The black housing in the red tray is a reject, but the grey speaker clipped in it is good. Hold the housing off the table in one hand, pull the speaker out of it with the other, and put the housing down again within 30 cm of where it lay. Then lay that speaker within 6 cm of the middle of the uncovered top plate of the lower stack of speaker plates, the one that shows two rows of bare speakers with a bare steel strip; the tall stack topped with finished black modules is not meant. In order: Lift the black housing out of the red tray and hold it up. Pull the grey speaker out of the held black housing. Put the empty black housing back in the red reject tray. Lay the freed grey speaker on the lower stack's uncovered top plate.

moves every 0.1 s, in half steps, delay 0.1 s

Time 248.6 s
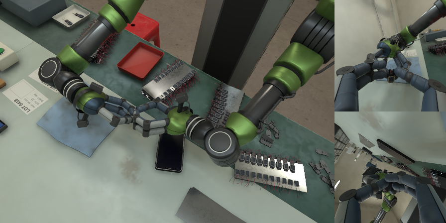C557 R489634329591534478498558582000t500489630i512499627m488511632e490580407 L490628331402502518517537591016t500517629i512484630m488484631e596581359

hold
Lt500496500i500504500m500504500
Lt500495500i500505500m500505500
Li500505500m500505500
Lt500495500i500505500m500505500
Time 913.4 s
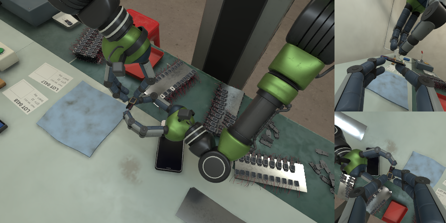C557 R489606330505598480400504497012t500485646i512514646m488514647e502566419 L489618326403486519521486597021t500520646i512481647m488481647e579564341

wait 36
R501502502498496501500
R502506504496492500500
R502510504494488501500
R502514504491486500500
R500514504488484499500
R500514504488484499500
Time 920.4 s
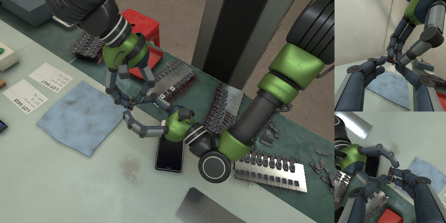C557 R489611330508596472401504484013t500484646i512515646m488514647e503566421 L489618326403486519521488597021t500519646i512481647m488481647e579564341

R501496502
R501492502
R501492502t500501500
R501492502
R501492502
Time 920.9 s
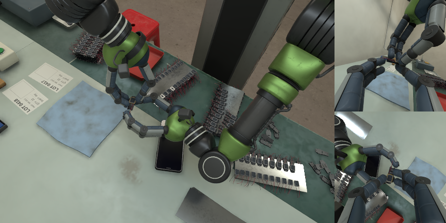C557 R489610330508596472401504484013t500484646i512514646m488515647e503566421 L489618326403485519521488597021t500520646i512481647m488481647e579564341

hold
hold
hold
hold
R500496500500504500500t500496500i500504500m500503500
R500492500500508500500
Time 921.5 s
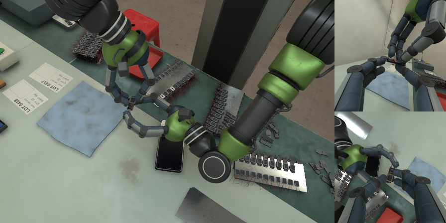C557 R489609330508596472401504485014t500484646i512515646m488515647e503566421 L489618326403486519521488597021t500520646i512481647m488481647e579564341

R499490498501516502500t500497500
R501492497501522502500
R502496495502526504500
R502496495502528504500
R502496495502528504500
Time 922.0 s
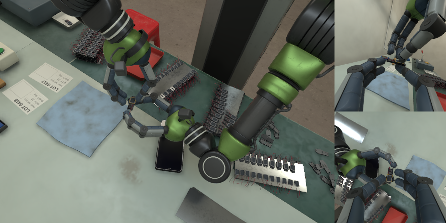C557 R489608329502596473400502499019t500481646i512518646m488517647e504566423 L489618326403485519521488597021t500520646i512481647m488481647e579564341

R502496495502528504500
R502498495502528504500
R502498495502528504500
R502496495502528504500
R501496493502528504500
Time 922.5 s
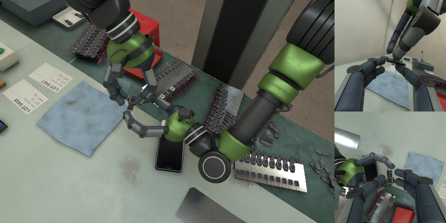C557 R489608328495597474402500518019t500481646i512518646m488517647e504566425 L489618326403485519521488597021t500520646i512481647m488481647e579564341

R499496494502528504500
R501498493502528504500
R500502496502522504500
R503508496501516502500
R502514499
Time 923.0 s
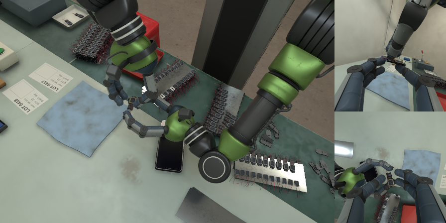C557 R488608326489597477406497534019t500481646i512518646m488517647e504566426 L489618326403485519521488597021t500520646i512481647m488481647e579564341

R503516501
R503514501
hold
hold
hold
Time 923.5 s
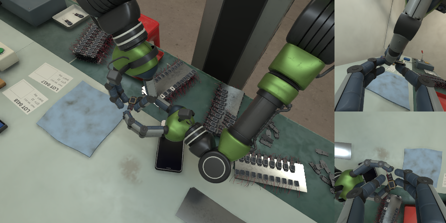C557 R488611326488597477407497535019t500481646i512518646m488517647e504566427 L489618326403485519521488597021t500520646i512481647m488481647e579564341

hold
R500500500
R500502500
R499504498
hold
R500502500
hold
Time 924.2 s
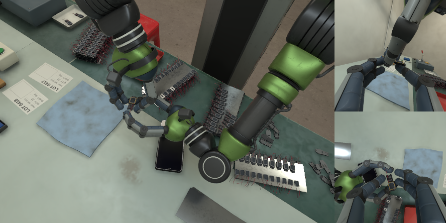C557 R488611326488597477407497535019t500481646i512518646m488517647e504566426 L489618326403485519521488597021t500520646i512481647m488481647e579564341

hold
Rt500503499i500498499m500498499
Rt500510497i500493498m500493498
Rt500504498i500498499m500497499
Rt500509497i500493498m500493498
Rt500512495i500490497m500489497
Rt500510496i500492497m500491497
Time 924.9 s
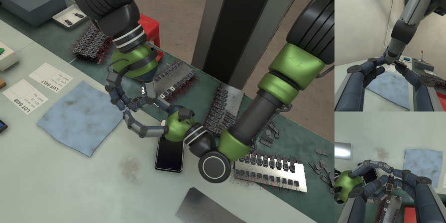C557 R488611326488597477407497535006t500489643i512512645m488512645e504566426 L489618326403485519521488597021t500520646i512481647m488481647e579564341

Rt500503499i500496499m500495498
Rt500497502i500502502m500500501
Rt500493504i500507503m500504502 Lt500500499
Rt500493503
Rt500493502i500507502m500505501
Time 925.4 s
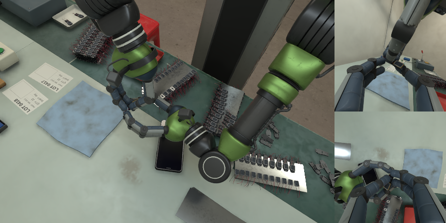C557 R488611326488597477407497535005t500489644i512510645m488511646e504566426 L489618326403486519521488597021t500519645i512481647m488481647e579564341

Ri500504501
hold
hold
hold
hold
